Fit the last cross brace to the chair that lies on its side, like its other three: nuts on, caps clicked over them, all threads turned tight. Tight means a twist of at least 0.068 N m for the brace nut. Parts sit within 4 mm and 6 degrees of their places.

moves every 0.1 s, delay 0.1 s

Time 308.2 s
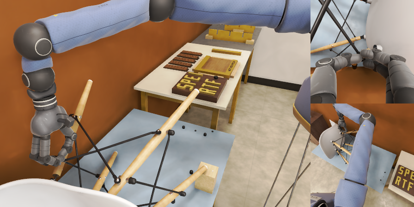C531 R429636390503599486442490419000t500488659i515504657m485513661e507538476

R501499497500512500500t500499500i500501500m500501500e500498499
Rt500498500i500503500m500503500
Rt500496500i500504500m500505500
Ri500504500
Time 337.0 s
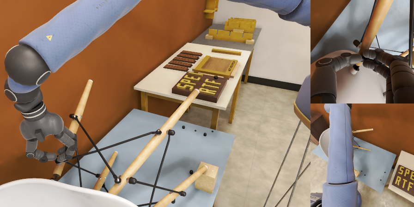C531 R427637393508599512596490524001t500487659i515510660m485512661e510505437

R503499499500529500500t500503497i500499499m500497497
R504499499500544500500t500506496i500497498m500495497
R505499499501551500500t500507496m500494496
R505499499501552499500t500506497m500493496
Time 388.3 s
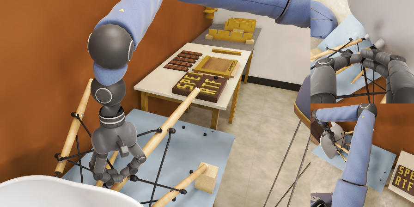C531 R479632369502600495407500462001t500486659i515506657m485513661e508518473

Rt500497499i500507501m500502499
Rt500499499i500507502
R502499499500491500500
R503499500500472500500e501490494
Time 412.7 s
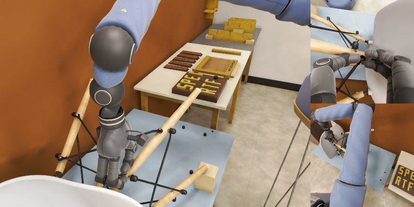C531 R480632370505600499479500402009t500484658i515514660m485515661e510507467

R502498502500449500500e504481486
R501499502500448500500
R500498502500447500500e505480485
R499499502500452500500t500505500i500495500m500494499
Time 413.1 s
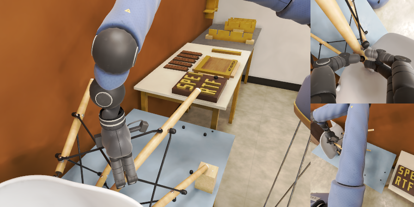C531 R480632371505600503551500414009t500484658i515514660m485515661e512498461

R500498501500466500500
R501499501500481500500t500505500i500495500m500495500
Rt500499499i500495500m500499500e501496497
R502499499500505500500t500502497i500499499m500498498
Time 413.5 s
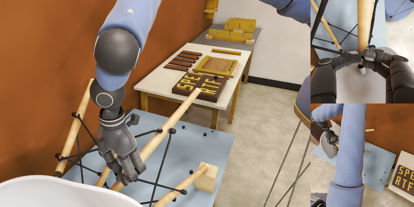C531 R480632372504600504576500435001t500486659i515508660m485511661e513494459

R502499497500525500500t500505496i500498498m500495497
R502499496500542500500t500508496i500497497m500493496
R502499497500550500500m500495498e494522513
R502500496501552500500i500497499m500497499
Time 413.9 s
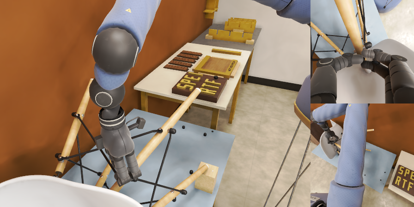C531 R480632371505600501527500404000t500493655i515506658m485506658e511500463

R501499495501552500500t500503500m500497500
R501499496500551500500i500497499e495523512
R501499496500550501500t500503499i500497499m500497499e496521512
R500499496500551500500e496522509
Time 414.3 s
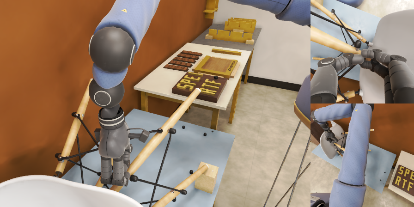C531 R480632370505600498463500407000t500493656i515506658m485505658e509509468

R499499496500551500500t500500501i500499501m500499500e497520510
R499499497500551500500t500498501i500501501m500501501e497520508
R499499497500550500500t500499501i500500501
R499499498500539500500t500499500i500501500m500501500
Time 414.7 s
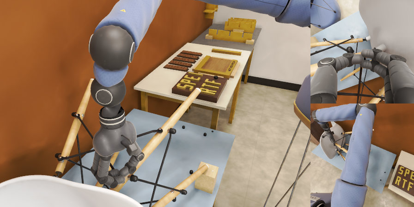C531 R479632369502600495410500457000t500492657i515506659m485506659e508517472

R500499499500520500500t500496501i500504501m500504501
Rt500493502i500507501m500507501
Rt500493501i500507500m500508501
Ri500505500m500507501
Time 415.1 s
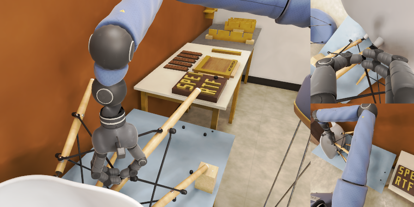C531 R479632369502600495404500473005t500485659i515513660m485512659e508519473

Rm500506501
Rm500504501
R501499500500487500500m500501500e501493498
R503498501500468500500m500499500
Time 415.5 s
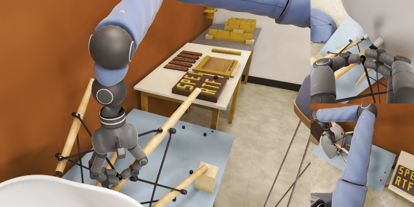C531 R479632369502600495406500467009t500484658i515514660m485517660e508518473

R504498501500455500500m500498500
R504499501500451500500e501487489
R503499502500450500500e502483489
R502498502500450501500
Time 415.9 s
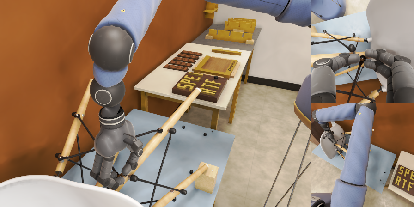C531 R480632370505600497447500415009t500484658i515514660m485515660e509511469

R502498502500449501500
R502499502500449500500e503482486
R502499502500448500500
R501498502500448500500e504481484
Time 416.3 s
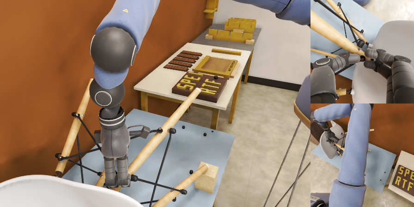C531 R480632371505600501520500402009t500484658i515514660m485515660e511502464

R500498502500448500500
R500499502500455500500t500505500i500495500m500495500e505482486
R500499501500469500500
R500498500500485500500i500495500m500495500
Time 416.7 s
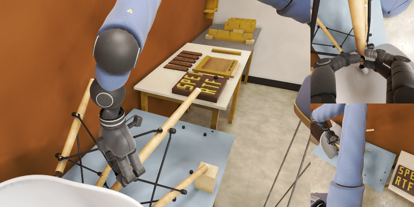C531 R480632372504600504573500432003t500486659i515511660m485511660e513495459

Rt500500499i500500499m500499500
R502499499500508500500t500502498i500499499m500497498
R502499498501529500500t500505496i500497498m500495496
R503499497501544500500t500507496i500496498m500494496e494521510
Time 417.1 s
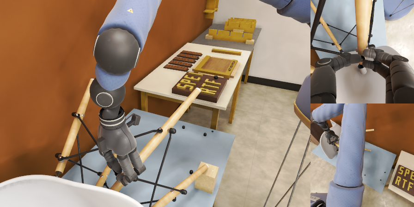C531 R480632372504600503564500423002t500486659i515509659m485512661e512497460

R502499496500550501500
R502499495500551501500i500497499m500492496e494523513
R501499495500552500500e495522513
R501499495500552500500t500507497m500491496e495523510
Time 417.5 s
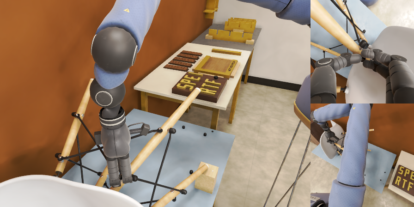C531 R480632370505600499486500401000t500487658i515505657m485512661e510505466

R500499496500551500500i500499500e496522511
R499499496500551500500e496522510
R498500497500550500500e497520510
R499500497500551500500
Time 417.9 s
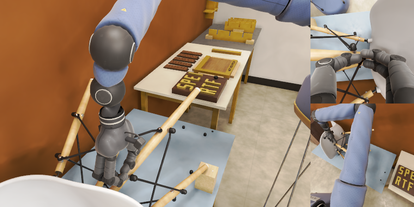C531 R479632369504600496429500429000t500488659i515504657m485512661e509513471

R498500498500550500500t500506497m500492496
R499500498500536500500t500502499m500496498e499510505
R500500499500517500500t500499500i500501500m500501500e500498498
Rt500498500i500502500m500502500
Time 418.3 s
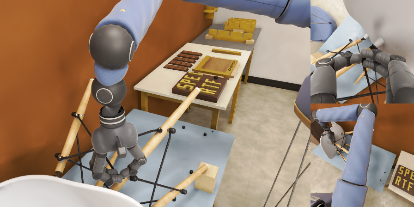C531 R479632369501600495404500473000t500487659i515504657m485512661e508516472

R501499499t500496500i500504500m500504500
Ri500507501
Ri500507502m500501499
R502498499500499500500i500506502
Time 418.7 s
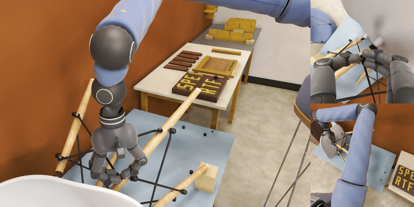C531 R478632369501600495404500473007t500484659i515511658m485516661e509516472

R502499500500484500500t500500499
R503499500500464500500i500502501e501490493
R504498501500453500500
R504498501500450500500e503481490
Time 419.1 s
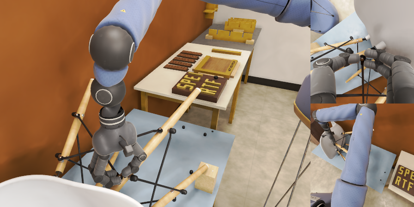C531 R479632369503600496423500436008t500484658i515514660m485515660e509512471

R503499502500450500500e503481488
R503498501500450500500
R502498502500450500500
R502499502500450500500e504481486
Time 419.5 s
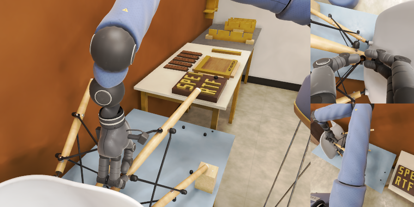C531 R480632370505600499485500401008t500484658i515514660m485515660e510504466

R501499503500448500500
R501498502500448500500
R500499503500448500500e505481484
R500499501500456500500t500505500i500495500m500494499
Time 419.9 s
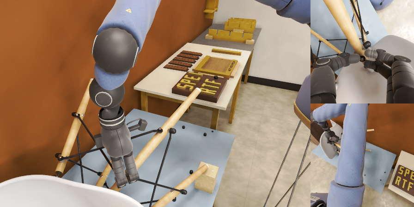C531 R480632372505600503557500418009t500484658i515514660m485515660e513495460

R499498501500472500500
R501499500500487500500t500505500i500495500m500495500
R501499500500497501500t500499500i500499500m500499500
R502499498500512501500t500502498i500499499m500497498
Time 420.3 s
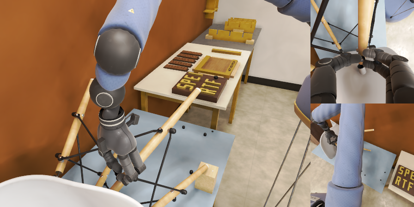C531 R480632372503600504576500436001t500487659i515509660m485512661e514492458

R502499497500532500500t500504496i500498498m500495496e495515508
R502499496500545500500t500507495i500496497m500494496
R502499496500550500500t500506496i500497498e494522513
R502499497500550500500t500504499i500497499m500494498e494523514
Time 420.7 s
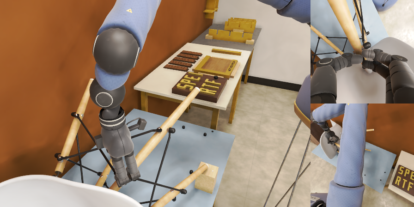C531 R480632371505600501530500405000t500492655i515507657m485510659e512498462

R501499497500549500500
R500499497500550500500t500502500i500497500e495522513
R500500496500550500500t500503499m500497499
R500499495500550500500t500503499i500497499m500497499
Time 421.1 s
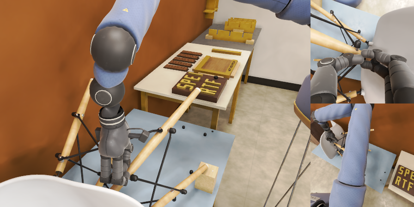C531 R480632370504600498460500408000t500493655i515506658m485506658e510507468

R500499496500550500500t500502500i500498500m500498500e496522509
R499498497500539500500t500500501i500499500m500499500e498513507
R500498498500521500500t500497501i500503500m500503500
R501499499t500493502i500507501m500507501
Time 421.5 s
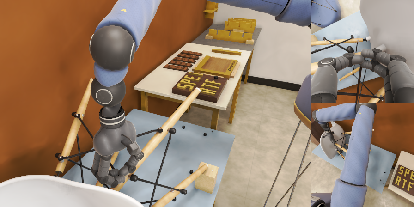C531 R479632369503600495418500443000t500492657i515506659m485507659e509512471

Rt500492502i500508501m500508501
hold
hold
hold
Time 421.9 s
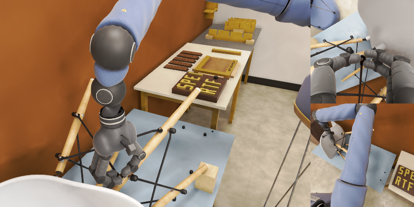C531 R479632369503600495418500443007t500485658i515514660m485514660e509512471

R502498500500480500500t500499500i500501500
R503498501500460500500
R503498502500451500500e502484487
R503499502500451500500
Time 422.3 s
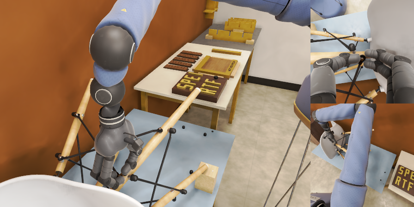C531 R480632370505600497451500413008t500484658i515515660m485514660e510508469

R503499502500450500500e503482484
R502499502500451500500
R501498502500450500500e504481484
R501498503500451501500
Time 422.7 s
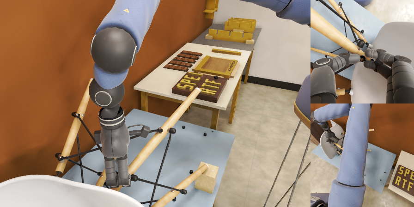C531 R480632371505600501521500402008t500484658i515515660m485514660e511500463

R501498502501451504500e507476485
R501499501501453507500
R501499501501470506500
R501499501501489503500
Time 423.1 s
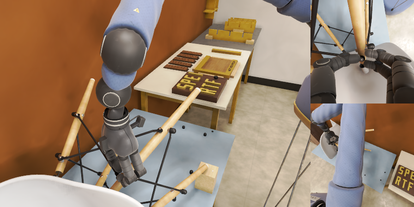C531 R480632372497600504573505432008t500484658i515515660m485514660e514491459

hold
hold
R501499498
R501499498499500500500t500504500i500496500m500496500
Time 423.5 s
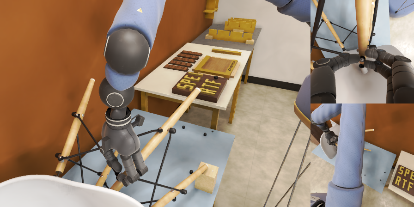C531 R480632373496600504574506433008t500484658i515515660m485514660e514491458

Rt500505500i500495500m500495500
Rt500505500i500495500m500495500
Rt500499500i500495500m500499500
Rt500502498i500499499m500497498
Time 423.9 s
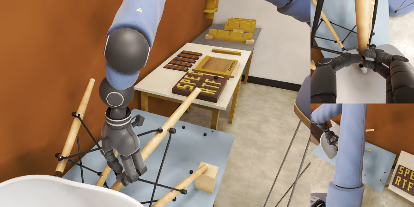C531 R480632372496600503574505433001t500487659i515509660m485512661e514491459

Rt500507495i500496497m500493496
R501499499t500512492i500493495m500490494
Rt500513491i500492495m500488493
Rt500514492i500494497m500487493
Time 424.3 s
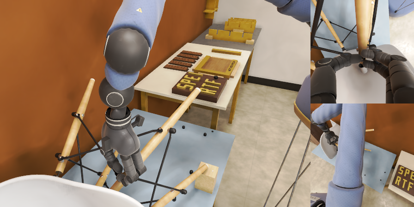C531 R480632372496600503574505433000t500487659i515503656m485512661e514491459

Rm500486493
hold
hold
R502499498500508500500m500485492
R502500498501516500500
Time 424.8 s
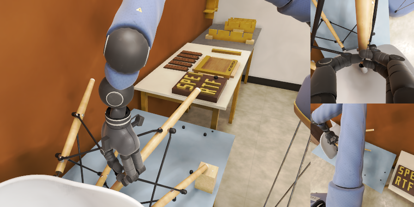C531 R479632372496600503571505430000t500488659i515502655m485513661e514491460

R502500497501520500500
R502500497500521500500e497509499
R502500497500520500500t500514491i500497499m500484492
R501500498500519500500
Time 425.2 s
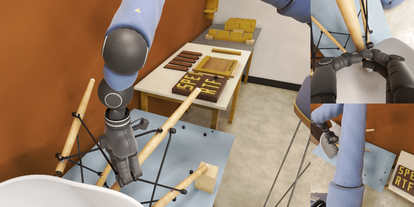C531 R480632372498600504548505412000t500488659i515502656m485513661e513494459

R501500498500512500500
hold
hold
R501500498501507500500
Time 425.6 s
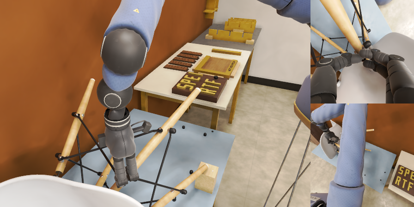C531 R480632372498600504539505408000t500488659i515501656m485513661e513496460

R501500498501515500500
R501500498500518500500
R501500498500518500500
R501500498500518500500e497508500
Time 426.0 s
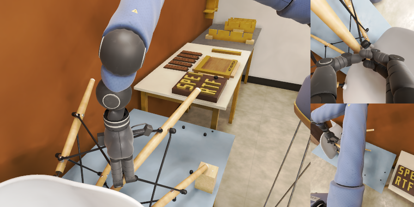C531 R480632371499600505517505402000t500488659i515501656m485513661e512499461

R501500498500517500500
R501500499500510500500
R500500499501504500500
hold
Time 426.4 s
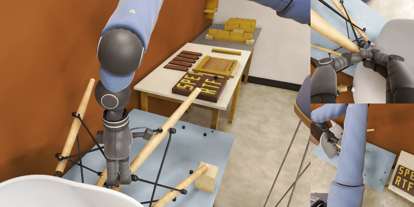C531 R480632371500600505501505400000t500488659i515501656m485513661e511500461

R501500499500500500500
R501500500500501500500
R501500499500507500500
R501500499500513500500
